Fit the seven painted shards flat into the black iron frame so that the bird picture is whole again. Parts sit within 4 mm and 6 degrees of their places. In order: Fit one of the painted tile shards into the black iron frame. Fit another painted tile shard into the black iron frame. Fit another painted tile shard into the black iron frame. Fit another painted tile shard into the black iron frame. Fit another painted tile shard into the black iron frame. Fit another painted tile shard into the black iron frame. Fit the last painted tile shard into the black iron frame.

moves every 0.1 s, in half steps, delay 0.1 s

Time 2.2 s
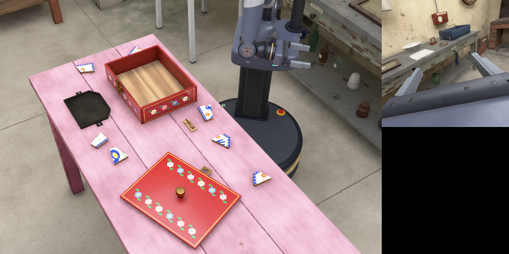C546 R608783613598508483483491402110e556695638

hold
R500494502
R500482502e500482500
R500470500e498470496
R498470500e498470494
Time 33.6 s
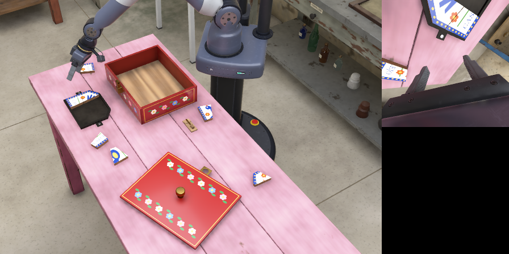C546 R376824641455588485474471408077e460711657

R515502566487556462504
R515506568489554460500
R513508562495548462503
R513512558497542462500
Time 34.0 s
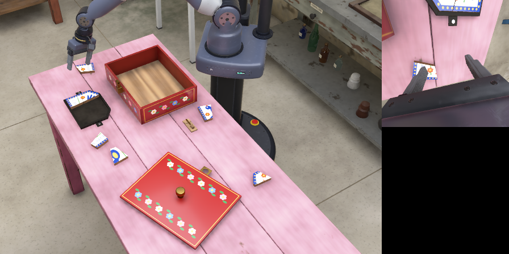C546 R379825658479597489428477435088e457715665

R511514546499534468500
R511518540500528472500
R510518530502520478500
R506518518502510488500
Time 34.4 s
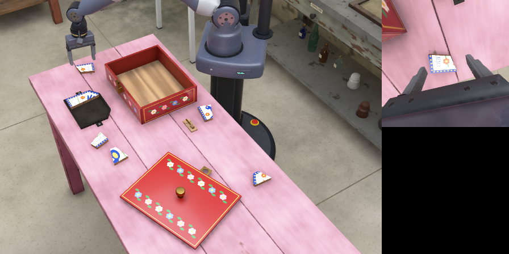C546 R381828667498600491412494454088e453721669

R502512508500504494500
R502508502
hold
hold
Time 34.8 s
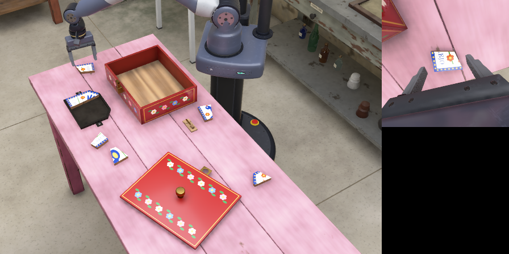C546 R382831670504600492409500458088e450726670

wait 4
R502498498
hold
hold
hold
R504512502
R506524504500498500500
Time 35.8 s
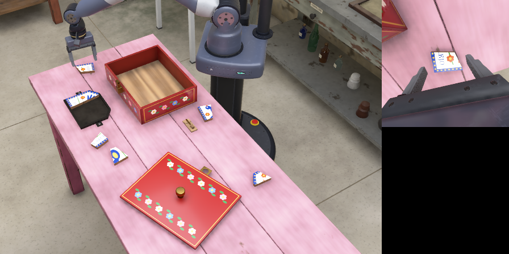C546 R382831669504600492409500458088e450726670

R506532504
R504530502502500500494
R502526500
R502518500500500500492
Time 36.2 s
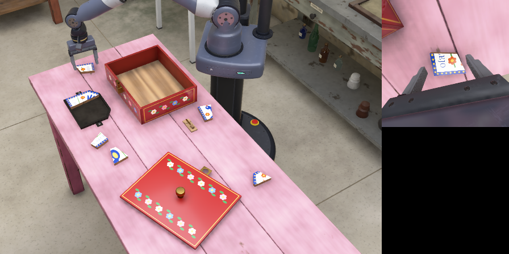C546 R383837670504600492410501457084e449729670

R502510500
R502504500
hold
hold
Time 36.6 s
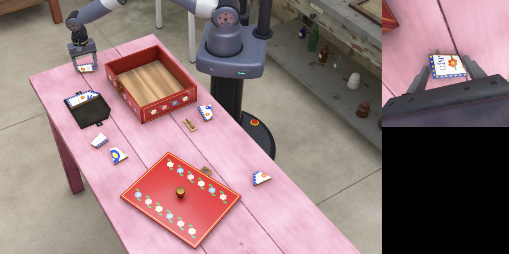C546 R383840670504600492409501457076e448731671

R500498500500500500460
R500498500500500500460
R502498500500500500460
R502498500500500502490
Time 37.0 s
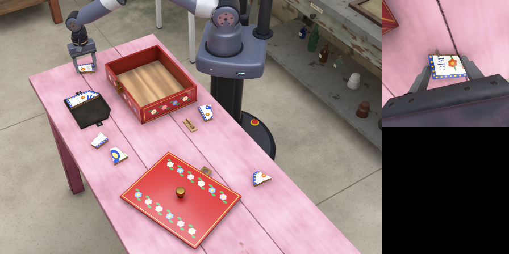C546 R382840670505600492410501457069e448731671

R502498500500500500490
R502498500500500500490
hold
hold
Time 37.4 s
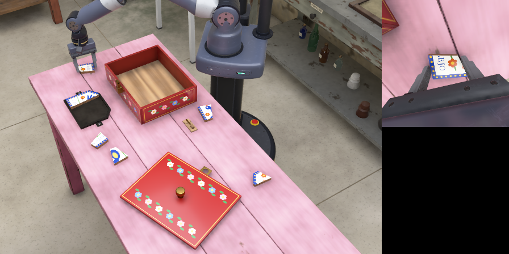C546 R383840670504600492410501457069e448731671

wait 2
R502484496500498502500
R504470490500492504500
R506460474502476508500
R507458460504458512500
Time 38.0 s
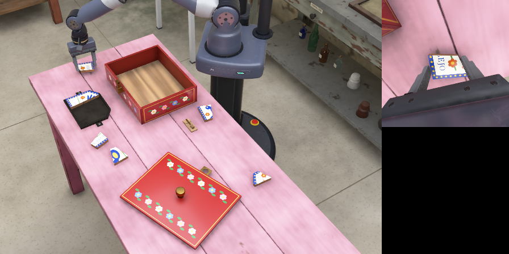C546 R383836669502600492412498453069e450726669

R509462450506444516500
R511468444506436516500
R511476444506432514500
R509482446506432512500
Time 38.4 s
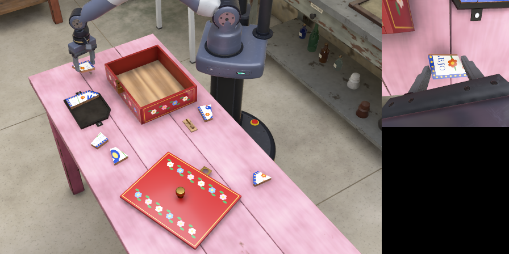C546 R384829658494600495440492420069e455717662

R509486448508432510500
R509488450510432508500
R509490450510430508500
R511492452508432506500
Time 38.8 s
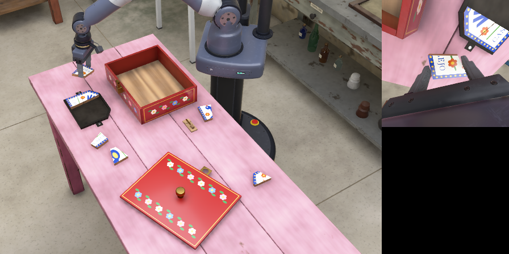C546 R386827648489599497483495402069e457715657

R511494452510432506500
R509494452510432506500
R509496454510432504500
R509496454510430504500
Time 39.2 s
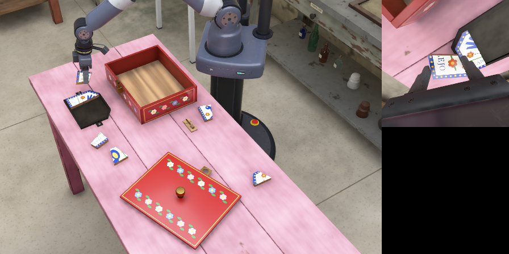C546 R387826637486599497533502406069e459713651

R509496454512432504500
R509498454512432502500
R509500454512432502500
R509500454512432502500
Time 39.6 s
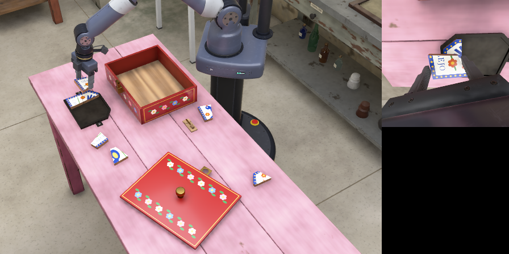C546 R389825627486599498576510436069e460714646

R509500452512432500500
R509502450512432498500
R509504450512432498500
R511506450512432496500
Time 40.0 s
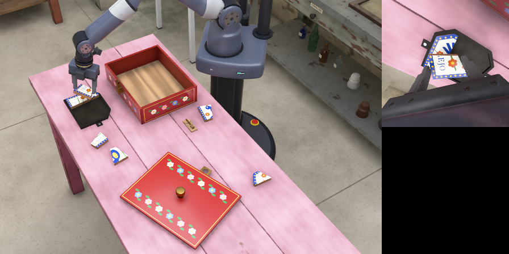C546 R390826617486599500598513483069e461716640

R511508446512434496500
R511510446512436496500
R509512448512440494500
R509514452510448494500
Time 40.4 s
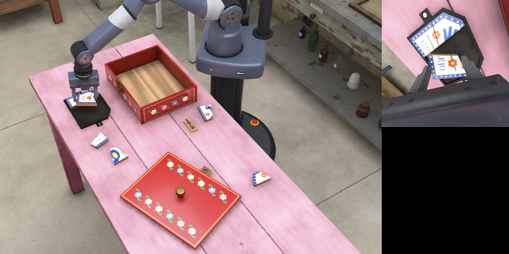C546 R392828604489599503592508538069e461722631

R509518458508458494500
R507518468506468496500
R504520478504478496500
R502516488502488498500
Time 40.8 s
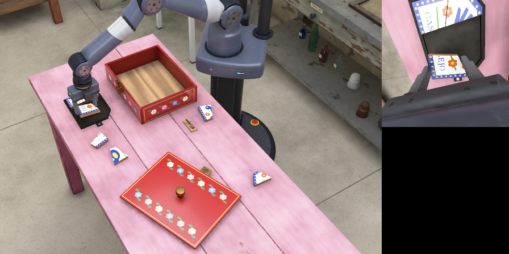C546 R393832596492599507578502562069e460727626

R504510496502494498500
R502504500
hold
R502498500
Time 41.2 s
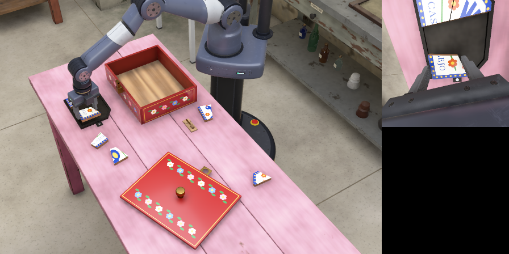C546 R393835594494599508574500567069e459730625

hold
hold
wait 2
R500498502
R500498504
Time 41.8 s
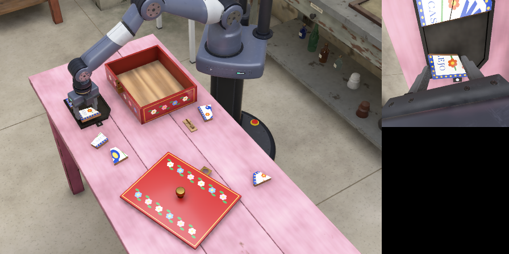C546 R393835594493599508574500567069e459730625

hold
R502496502
hold
hold
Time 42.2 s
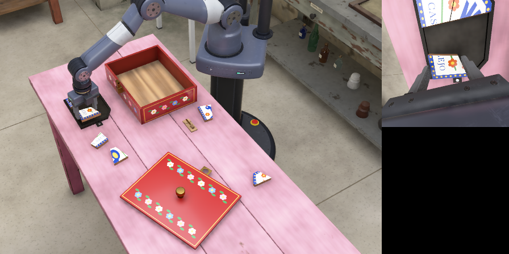C546 R393835595493599508574500567069e459730625

R502500500
R500504498
R500512498
R502518498
R500514494
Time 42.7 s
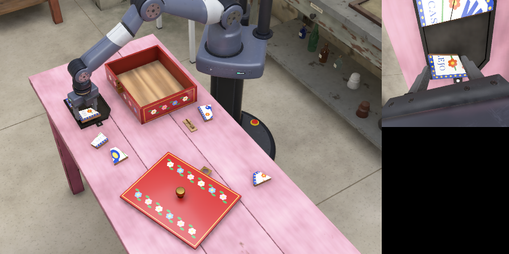C546 R393836594494599508574500567069e459732624

R498506488
R500502490
R502502498
hold
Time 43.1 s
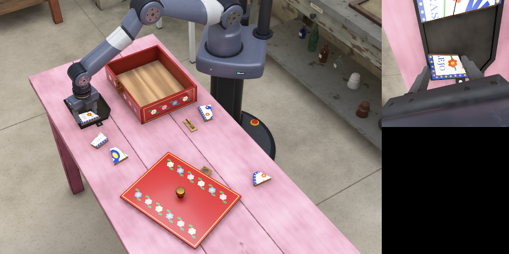C546 R393839593493599508575499567069e458734623

hold
hold
R502500500500500500514
R502500500500500500508
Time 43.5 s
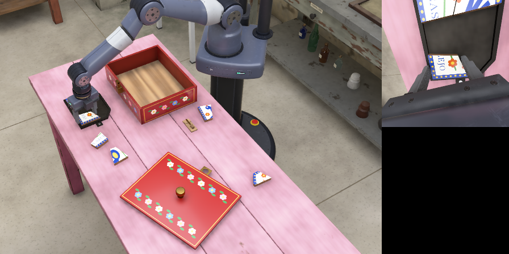C546 R393839593493599508575500567069e458734623

hold
hold
R500490500
R502478500500498502500
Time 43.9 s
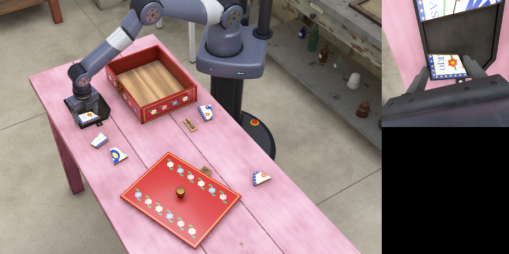C546 R393839592494599508574499567077e458735623

R504468496504492510500
R508460490514480524500
R512460482519470532497
R512464476521460538500
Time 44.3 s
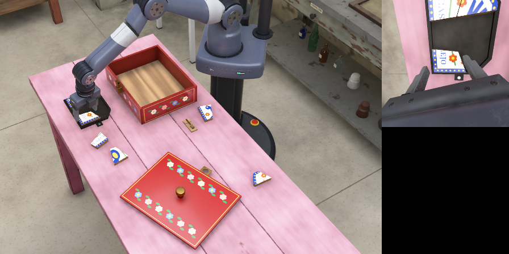C546 R394831590478596514564504576076e465726620

R514468474519454540495
R514474472517450536500
R514478472515446532500
R514482470512444528500
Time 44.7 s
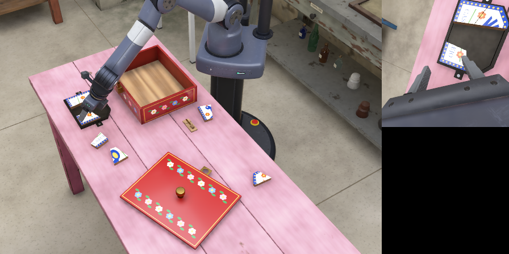C546 R396826585450586513535506594071e472719617

R515484468506442524495
R515488466504438520500
R517490464502436516497
R517490462500436510500
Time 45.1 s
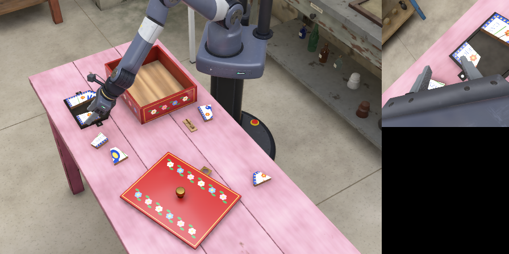C546 R400824577436576490489504599063e477713617

R519496464500438504500
R519500462502438500500
R517502462504442498497
R515504462506446498500
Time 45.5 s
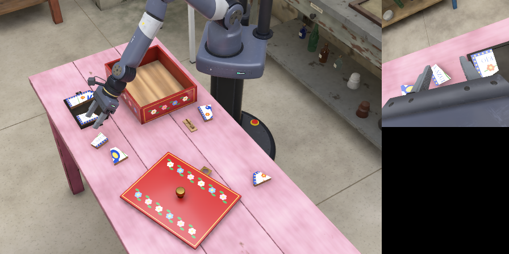C546 R404824568448575460441503581060e475711622

R515508466508454496500
R514516472510462496500
R512520480510470498500
R506518488506482498500
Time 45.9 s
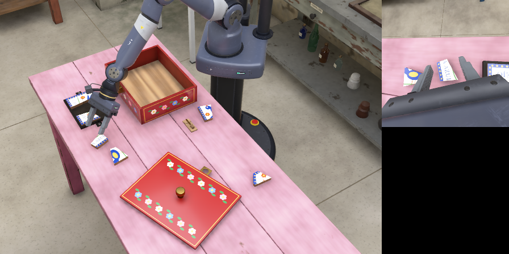C546 R407827562462579452422500562060e472714622

R504516494504490498500
R502508498502496498500
R502502498
hold
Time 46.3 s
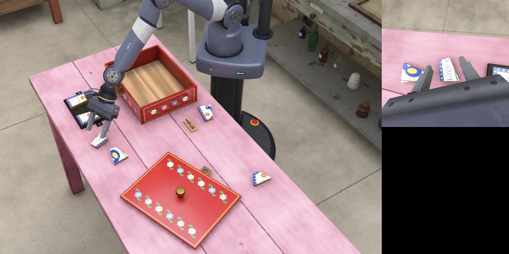C546 R408830561467581452418500557060e471717621

hold
hold
R504510498500498500500
R506524496500498498500
R506532496500498498500
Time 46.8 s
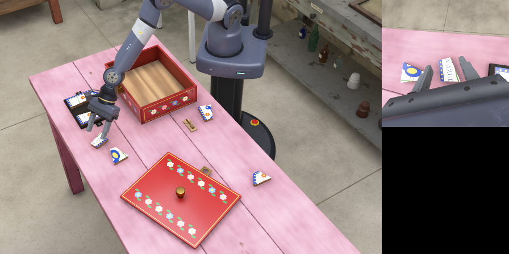C546 R408832560467581452417500556060e470717620

R504530498500498500494
R502524500
R500516500500500500491
R502510500
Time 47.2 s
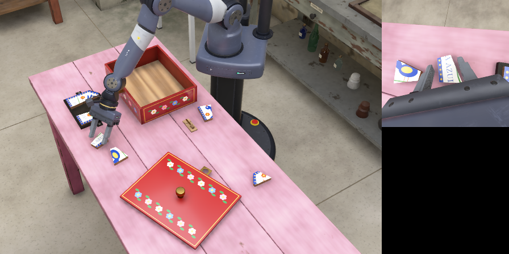C546 R409838560468581451417501556050e468722618

R502504500
R502500502
hold
R500498502
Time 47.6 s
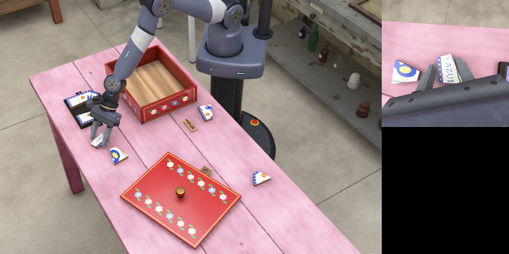C546 R409839560468581451417501556048e468723618

R500498500500500500460
R500498500500500500460
R502498502500500500460
R502498502500500500490
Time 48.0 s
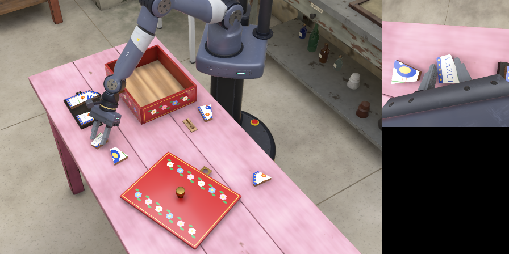C546 R409839559468582452417501556040e468723618

R502498502500500500490
R500498500500500500490
hold
hold
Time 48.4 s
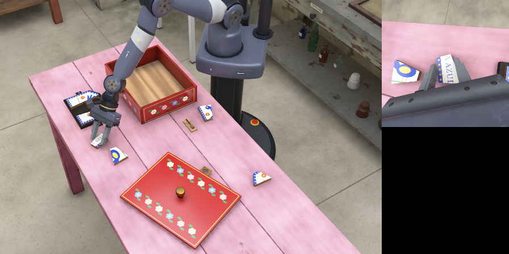C546 R409839559468582452417501556040e468723618

R502498502
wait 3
R500478506498504502500
R494458514496514504500
R481442538492538508500
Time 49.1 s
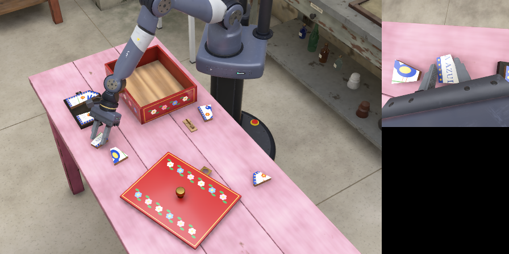C546 R409838560468581452418501557040e468722618

R471440560490560512500
R469454568494570512500
R471472566496570510500
R473486564500568508500
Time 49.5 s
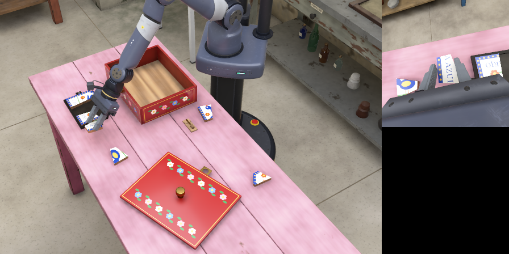C546 R403826570445575464444500583040e474713621

R473490560500568506500
R475496556500568504500
R475498556500568502500
R475502556500568500500
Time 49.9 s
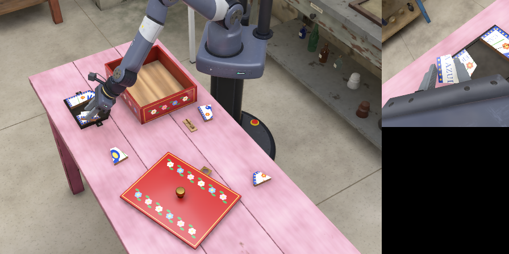C546 R397824583431572495491498600040e476713618

R475504556498568498500
R475508554494566496500
R475512552492564492500
R477516550492556490500
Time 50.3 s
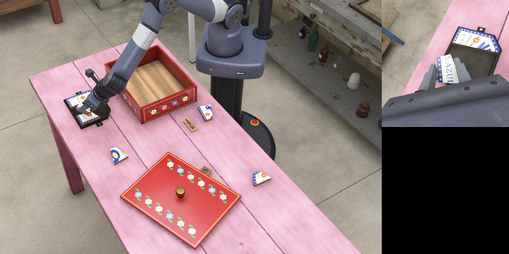C546 R391825594438573528540500592040e472720615

R479518546492550490500
R483520538494540492500
R486522530494530494500
R492522518496518496500
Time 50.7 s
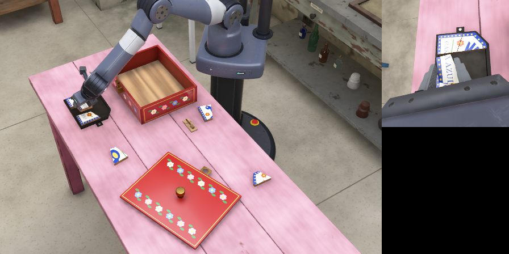C546 R386829604457579544572500570040e465730617

R496518510498510496500
R500510504
R502502502
R502500502
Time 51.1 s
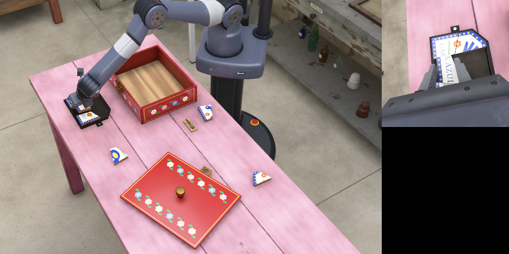C546 R385833606464581546578499563040e462735617

hold
hold
R502500502
R502504502
R500512500
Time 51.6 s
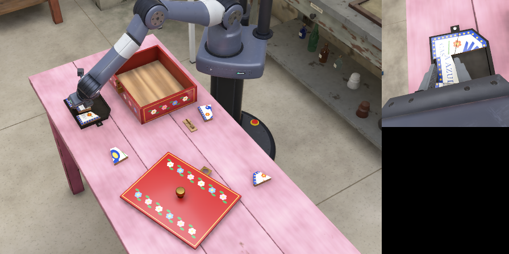C546 R385833606464581546578499563040e462735617

R496518496
R488516492
R482510490
R488504494
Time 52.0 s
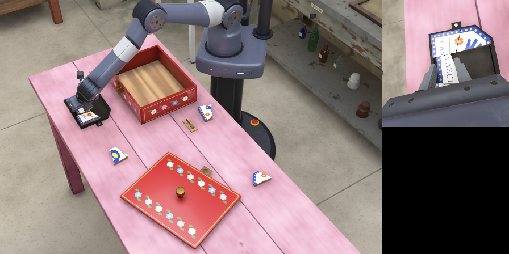C546 R383837605464581546578499563040e461739616

R498502498
hold
hold
R500500500500500500514
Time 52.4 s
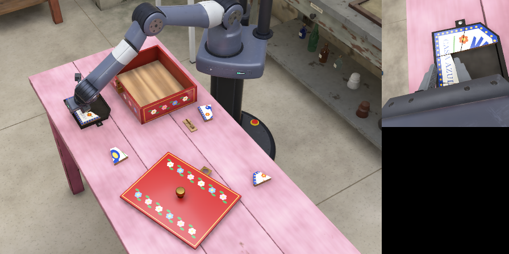C546 R382838604464581546578499563040e460741616

R500500500500500500508
hold
hold
R506490500500498500500
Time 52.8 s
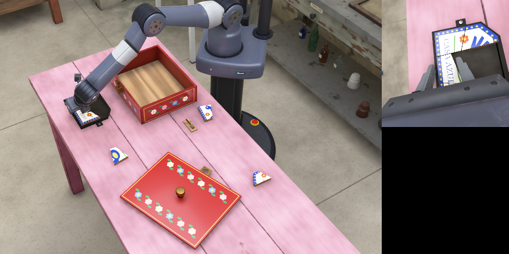C546 R382838604464581546578499563048e460742616

R510480494498496500500
R526468476496490500500
R551464453492480498500
R575462433486472498500
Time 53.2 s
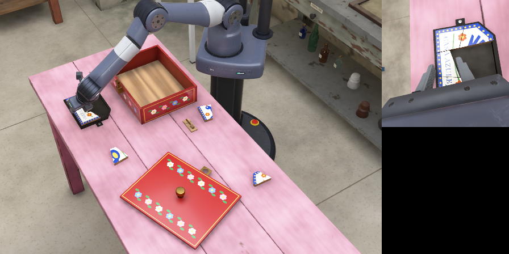C546 R387833598461582540572500569048e465733615

R591468421482466496500
R601474416480462494503
R609478412478460494500
R611482414478460494500
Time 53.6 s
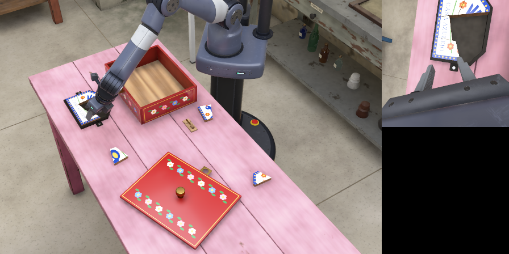C546 R409827580455588516551510586051e478716613

R611486418478464494500
R615490418480464494504
R617492422484466494500
R619492424486466492500
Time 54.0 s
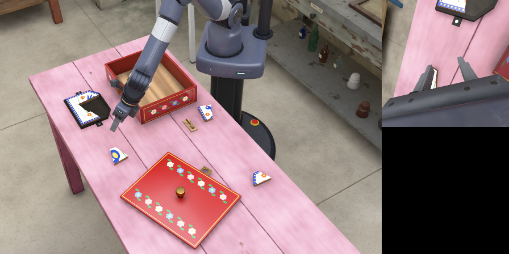C546 R430825565457590495530520593055e488708611

R621492426490468492500
R619494432494470494504
R623496432494470494500
R625498436496470494500
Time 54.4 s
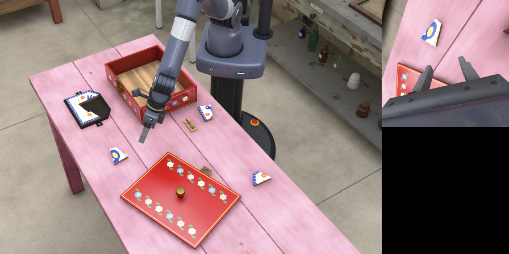C546 R456823549464591480508525596059e500704608

R627500440498470494500
R629500442502472496504
R629500448504472496500
R627502452506474496500
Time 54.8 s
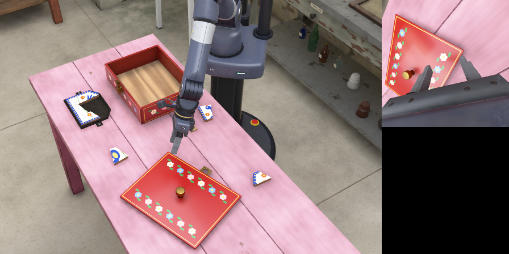C546 R483823535472592473488525596063e513703603

R627502456510476498500
R629504458512476500500
R629504460514476500500
R627506464514478500500
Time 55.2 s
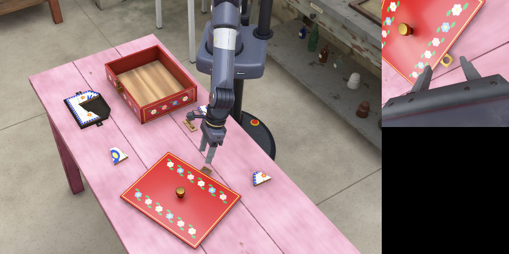C546 R511824525477594476470517594063e526706598

R623508468514480500500
R616510474514482502500
R604510480514484502500
R590510483510486502500
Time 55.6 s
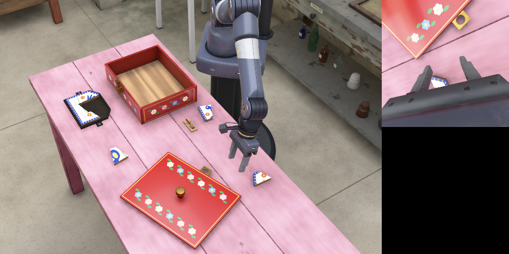C546 R537826518479596483457506590063e540713592

R572512487508490500500
R550512491506492500500
R530512496
R518510500500498500500
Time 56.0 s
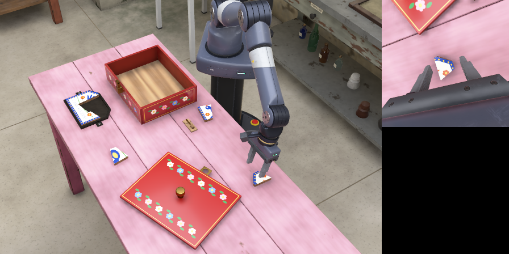C546 R551829515479597488450500587063e549721589

R508504500500498500500
R502500500
hold
hold
hold
